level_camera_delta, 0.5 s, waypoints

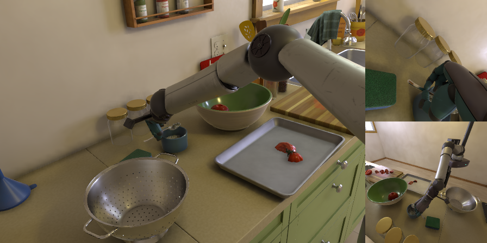R -128 502 872, 5 97 25, -45 -20 87, 0, tips 18 36 106, 19 52 108, 6 44 67, -10 42 59, -22 41 53. Camera 567, -4 46 89, 100 8 0

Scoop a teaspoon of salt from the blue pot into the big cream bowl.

R514470512500500500501t501503499i501495496m500500500r500500500l500500500
